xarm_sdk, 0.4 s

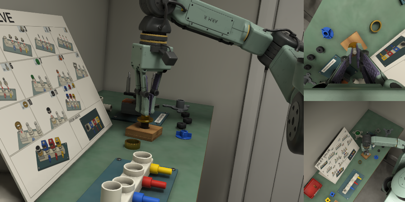R 576 -173 74, 0 0 -100, 70 71 0, 10. Base. Camera 410 593 261, 19 -96 -21, -97 -22 10
arm.set_servo_cartesian([575.6, -173.3, 73.8, -179.9, 0.2, 135.2])
arm.set_gripper_position(72)
base.move(0.0, 0.0, 0.0)

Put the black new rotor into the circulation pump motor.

arm.set_servo_cartesian([575.6, -173.4, 92.1, -180.0, 0.1, 135.3])
arm.set_gripper_position(52)
base.move(0.0, -0.1, 0.0)
